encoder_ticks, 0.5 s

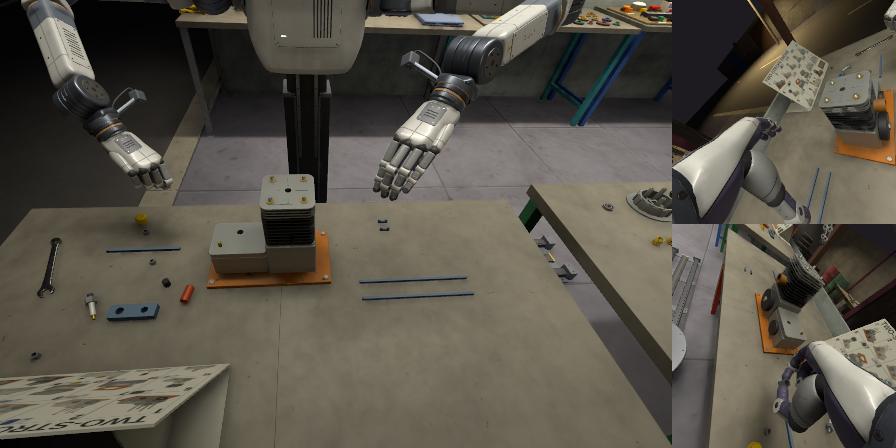R joints 47 94 -79 116 115 -29 -57, 383 -357 125, 4 4 -100, 57 82 6, 2, tips 18 34 106, 18 57 108, 6 45 62, -10 42 57, -22 42 52. L joints 103 59 -110 114 81 -33 16, 545 154 273, 12 -13 -98, -69 70 -18, 96, tips 15 19 119, 21 -112 121, 4 -112 122, -12 -113 118, -28 -111 98. Torso joints 731. Base. Camera 992 -19 626, -69 10 -72, 9 99 5
2583,3112,1152,3372,3357,1713,1400,2,18,34,106,18,57,108,6,45,62,-10,42,57,-22,42,52,3220,2714,792,3346,2969,1678,2225,96,15,19,119,21,-112,121,4,-112,122,-12,-113,118,-28,-111,98,731,0,0,2048

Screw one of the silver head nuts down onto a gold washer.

2760,2972,1143,3444,3164,1558,1662,0,18,40,104,19,50,105,6,45,62,-10,42,57,-22,42,51,3222,2714,793,3346,2973,1676,2222,96,15,19,119,21,-112,121,4,-112,122,-12,-113,118,-28,-110,98,729,0,0,2048
